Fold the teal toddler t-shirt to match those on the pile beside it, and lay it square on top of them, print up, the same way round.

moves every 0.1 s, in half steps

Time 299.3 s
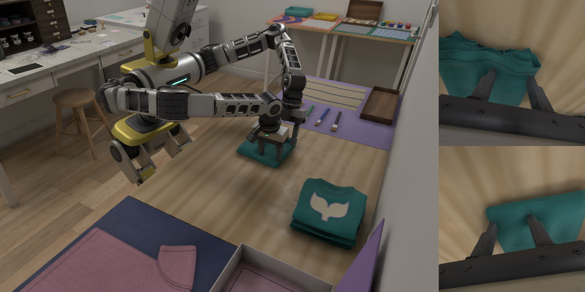C534 R547664472512598515417502555054e475598437 L562664496489595472584493445054e558591580

L500500500
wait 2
R500502500 L500504500
R502506502 L500508500
L498510498
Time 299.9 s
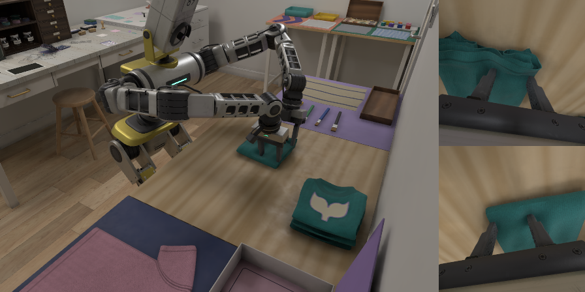C534 R547664472512598515417502555054e475598437 L562665496489595472584493445054e558591579

R500506500 L498512498
L498512498
R500504500 L500510498
R502504500 L500510498
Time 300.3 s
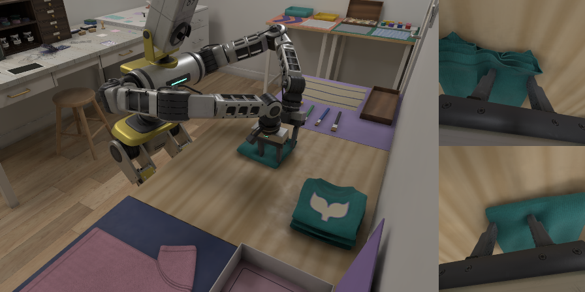C534 R547665472512598515417502555054e475599437 L562666495489595471583493445054e559592579

R502506500
hold
R500504500
R500506500
